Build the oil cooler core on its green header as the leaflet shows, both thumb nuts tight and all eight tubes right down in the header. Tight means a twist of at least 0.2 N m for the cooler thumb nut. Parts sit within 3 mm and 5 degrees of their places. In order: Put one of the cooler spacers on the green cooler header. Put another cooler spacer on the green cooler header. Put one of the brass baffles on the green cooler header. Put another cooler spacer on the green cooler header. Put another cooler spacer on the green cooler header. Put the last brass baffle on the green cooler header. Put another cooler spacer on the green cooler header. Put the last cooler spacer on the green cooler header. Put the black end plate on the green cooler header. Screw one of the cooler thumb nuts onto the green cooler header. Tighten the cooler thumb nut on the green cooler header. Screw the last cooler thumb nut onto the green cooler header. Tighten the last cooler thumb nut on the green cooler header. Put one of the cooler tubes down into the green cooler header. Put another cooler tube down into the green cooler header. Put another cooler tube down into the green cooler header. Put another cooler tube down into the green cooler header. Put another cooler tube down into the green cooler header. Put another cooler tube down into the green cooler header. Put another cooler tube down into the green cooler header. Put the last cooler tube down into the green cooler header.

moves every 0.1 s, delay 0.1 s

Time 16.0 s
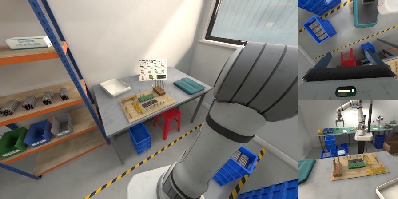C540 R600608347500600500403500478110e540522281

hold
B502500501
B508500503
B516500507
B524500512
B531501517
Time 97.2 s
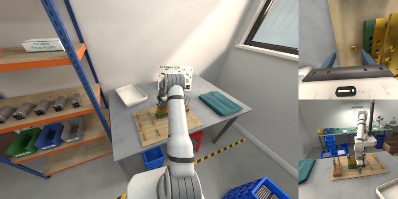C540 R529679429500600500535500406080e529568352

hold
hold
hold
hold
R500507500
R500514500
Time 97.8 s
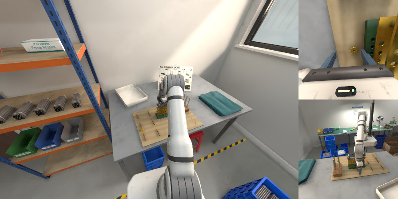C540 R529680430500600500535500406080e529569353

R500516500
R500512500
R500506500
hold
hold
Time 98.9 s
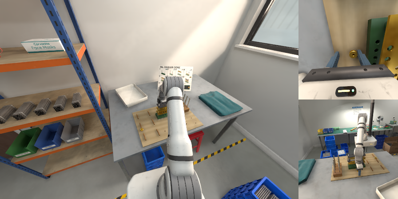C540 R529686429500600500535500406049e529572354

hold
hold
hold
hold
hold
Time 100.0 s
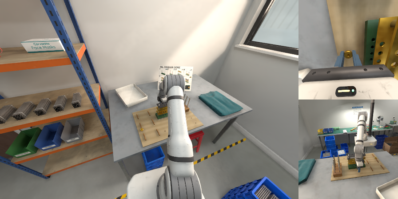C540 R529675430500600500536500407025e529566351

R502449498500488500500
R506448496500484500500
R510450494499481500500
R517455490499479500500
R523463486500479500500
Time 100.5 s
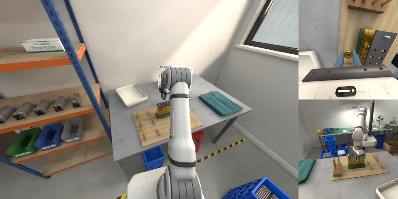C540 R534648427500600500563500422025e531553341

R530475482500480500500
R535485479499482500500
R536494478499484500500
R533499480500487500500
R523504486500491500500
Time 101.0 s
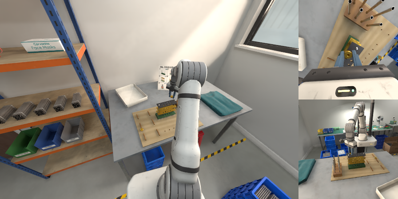C540 R551641416500600500584500446025e538545332

R513507492
R505506497500498499500
R502502499
R500499499500500500500
R500499500
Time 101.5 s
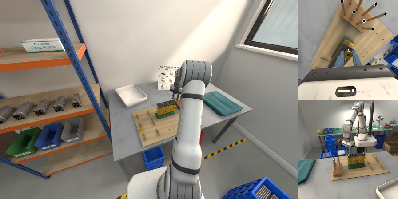C540 R555643414500600500587500450025e540545331

hold
R500502500
R500504500
R500505500
R500505500
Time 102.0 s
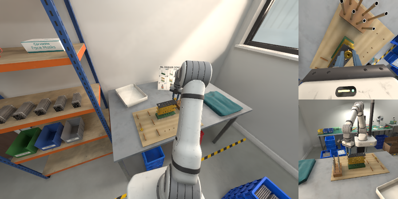C540 R555645414500600500586500450025e540545331

R500505499
R500505500
R500505500
R500505500
R500505499
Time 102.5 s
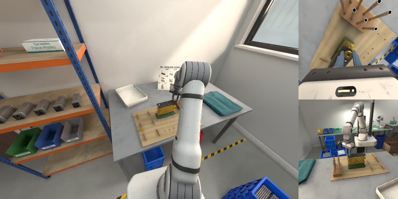C540 R555647414500600500586500450025e540546332

R500504499
hold
R500504499
hold
hold
R500500500
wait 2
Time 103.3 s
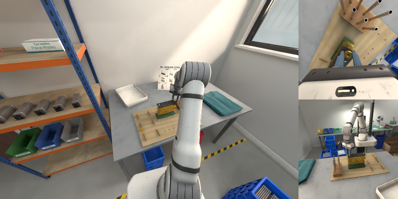C540 R555648414500600500586500450025e540546333

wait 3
R500500499500514500500
R500500499500530500500
R500500499500541500500
R499500499500548500500
R499500500500552500500
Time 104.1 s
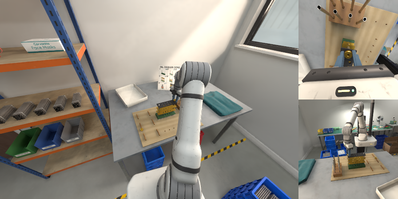C540 R555648414500600500545500411025e540546332

R499500500500552500500
R499500500500552500500
R499500500500552500500
R499500500500552500500
R499500500500552500500
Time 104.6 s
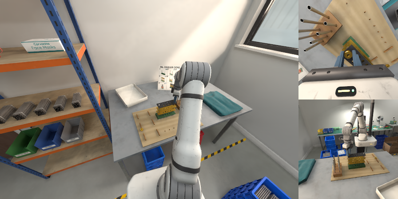C540 R555648414500600500451500413025e540546333

R499500500500552500500
R500500500500552500500
R500500500501552500500
R500500500501553500500
R500500500500553500500
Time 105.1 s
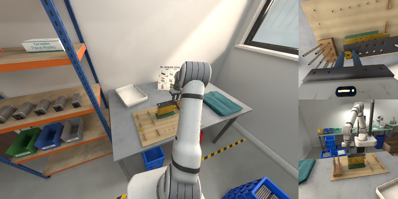C540 R555648414500600501400500494025e540546332

R500500500500552500500
R500500500500552500500
R500500500500552500500
R500500500500552500500
R500500500500552500500
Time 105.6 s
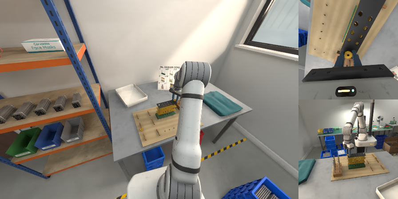C540 R555648414500600500439500580025e540546332

R500500500500552500500
R500500500500552500500
R500500500500552500500
R500501500500552500500
R500501500500552500500
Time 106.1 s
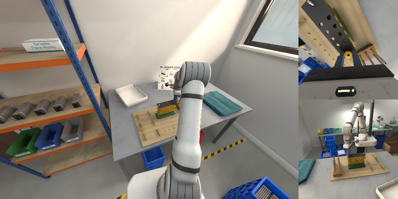C540 R555648414500600500533500595025e540546333

R500501500500552500500
R500501500500552500500
R500501499500551500500
R500501499500545500500
R500501499500536500510
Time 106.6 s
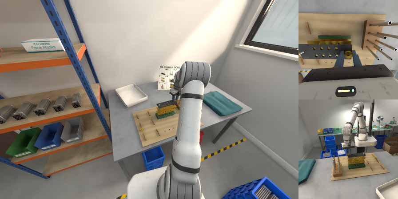C540 R555648414500600500597500523025e540546333

R500501499500521500508
hold
hold
R500499500500497500500
R500499500500486500500
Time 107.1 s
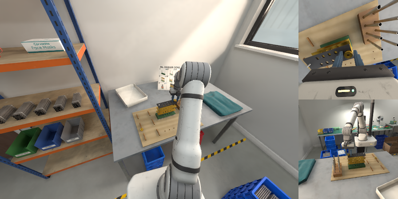C540 R555648414500600500599500513033e540546333

R500500500500472500500
R500500500500459500500
R500500500500452500500
R500499500500449500500
R500500500500448500500
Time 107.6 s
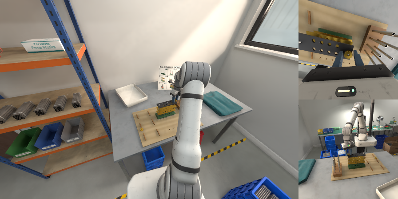C540 R555648414500600500563500577033e540546333

R500500500500448500500
R500500500500448500500
R500499500500448500500
R500499500500448500500
R500500500500448500500
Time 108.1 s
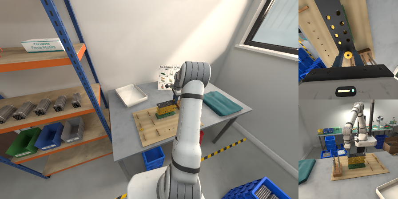C540 R555648414500600500461500592033e540546333

R500500500500448500500
R500500499500448500500
R500500499500448500500
R500500500500448500500
R500499501500448500500
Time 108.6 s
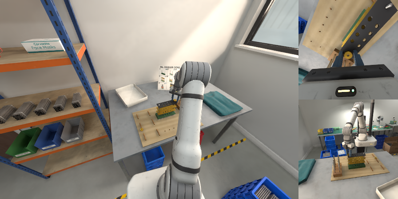C540 R555648414500600501404500528033e540546332

R500499500500448500500
R500500500500448499500
R500500500500448499500
R500500500500448500500
R501500500500448500500
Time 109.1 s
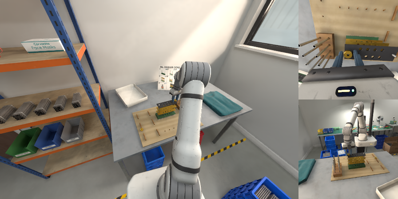C540 R555648414500600501430500428033e540546332

R501500499500448500500
R500500500500448500500
R499499500500448500500
R500499500500448500500
R500500500500448500500
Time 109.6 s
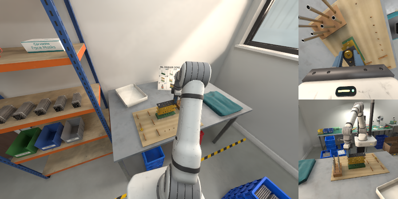C540 R555648414500600500511500401033e540546333

R500500500500449499500
R500500500500450499500
R500500499500456500500
R500500499500465500500
R500500500500480500500
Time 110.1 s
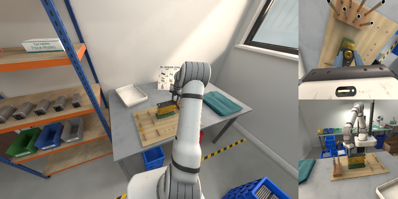C540 R555648414500600500582500443033e540546333

R500499500500493500500
hold
R500500500500500500483
R500500500
hold
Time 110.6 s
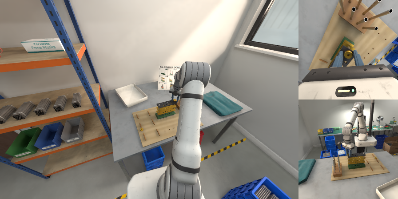C540 R555648414500600500586500449029e540546333

hold
hold
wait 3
R500500500500514500500
R500500500500530500500
R499500500500541500500
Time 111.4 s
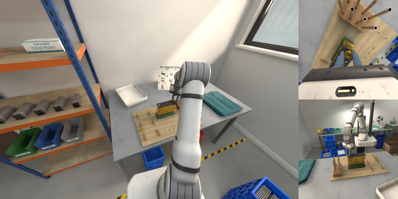C540 R555648414500600500577500436025e540546333

R499500500500548500500
R499500500500551500500
R499500500500552500500
R499500500501552500500
R499500500501552500500
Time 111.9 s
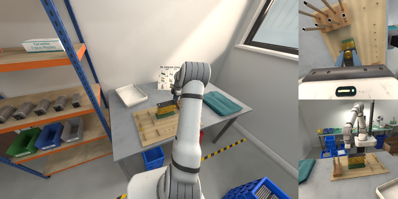C540 R555648414500600500496500400025e540546333

R500500500500552500500
R500500500500552501500
R500500500500552500500
R500500500500552500500
R500500500500552500500
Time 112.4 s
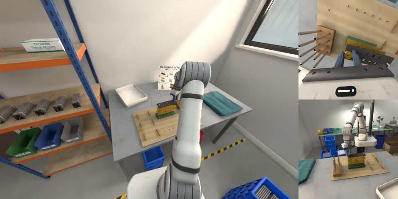C540 R555648414500600500415500448025e540546333

R500500500500552500500
R500500500501552500500
R500500500501552500500
R500500500500552500500
R500500500500552500500
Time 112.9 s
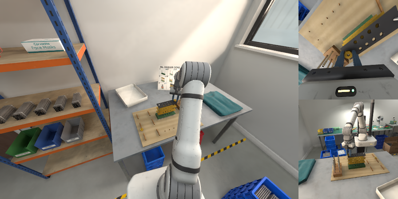C540 R555648414500600500409500542025e540546333

R500500500500552500500
R500500500500552500500
R500500500500552500500
R500500500500552500500
R500500500500552500500
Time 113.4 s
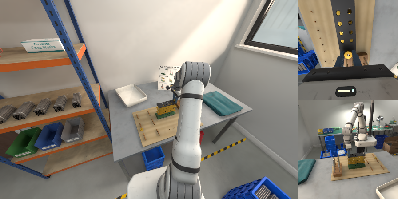C540 R555648414500600500484500599025e540546333

R500500500500552500500
R500500500500552500500
R500500500500552500500
R500500500500552500500
R500500500500551500500
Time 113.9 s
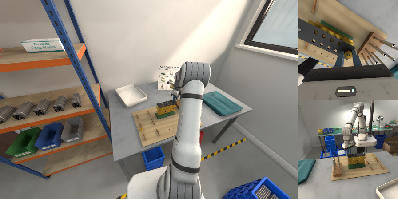C540 R555648414500600500574500568025e540546333

R500500500500545500500
R500500500500536500510
R500500500500520500509
hold
hold
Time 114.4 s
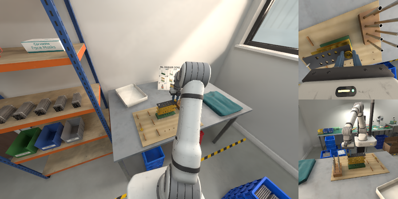C540 R555648414500600500599500512032e540546333

R500499500500498500500
R500499500500486500500
R500500500500472500500
R500500500500460500500
R500500500500452500500
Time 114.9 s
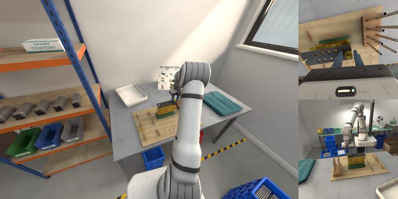C540 R555648414500600500592500540034e540546333

R500500499500448500500
R500500499500448500500
R500499500500448500500
R500499500500448500500
R500500500500448500500
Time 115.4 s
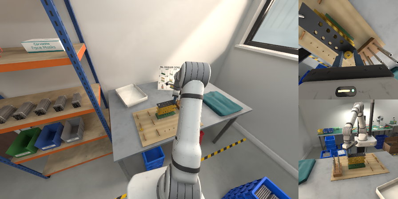C540 R555648414500600500519500598034e540546333

R500500500500448500500
R500500500500448500500
R500500500500448500500
R500499500500448500500
R500499500500448500500
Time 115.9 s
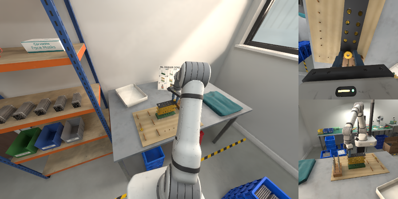C540 R555648414500600500429500570034e540546333

R500500500500448500500
R500500500500448500500
R500500500499448500500
R500500499500448500500
R500500499500448500500
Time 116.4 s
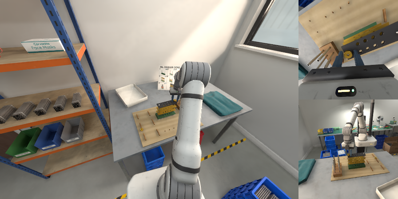C540 R555648414500600500402500479034e540546333

R500499500500448500500
R500499501500448500500
R500500500500448500500
R500500499500448500500
R500500499500449500500
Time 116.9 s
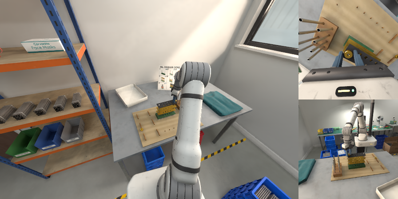C540 R555648414500600500463500407034e540546333

R500500500500449500500
R500500500500448500500
R500500500500448500500
R500500500500449500500
R500500500500455500500
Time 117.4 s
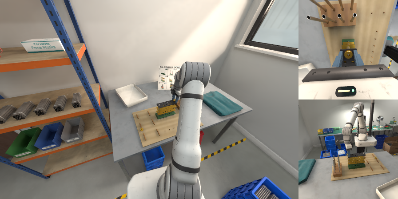C540 R555648414500600500556500417034e540546333

R500499499500465500500
R500499499501480500500
hold
hold
R501500501500500500483
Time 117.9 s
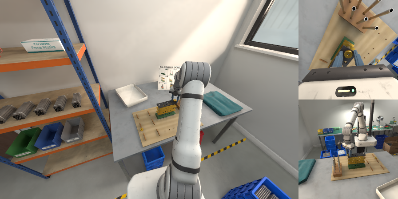C540 R555648414500600500586500448034e540546333

hold
R500500500
hold
hold
hold
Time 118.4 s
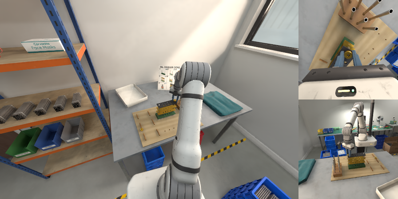C540 R555648414500600500586500449025e540546333

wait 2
R499500499500515500500
R499500499500530500500
R499500500500541500500
R499500500500549500500
R499500500500552500500
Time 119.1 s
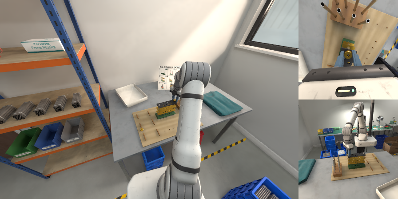C540 R555648414500600500544500410025e540546333

R499500500500552500500
R499500500500552500500
R499500500500553500500
R499500500500553500500
R499500500500553500500
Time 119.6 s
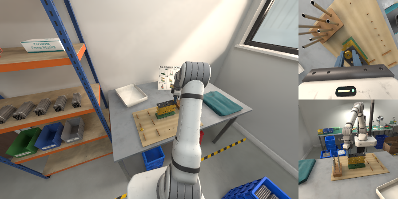C540 R555648414500600500458500409025e540546333

R499500501501553500500
R499500501501552500500
R499500501500552500500
R500500501500553500500
R500500501501553500500
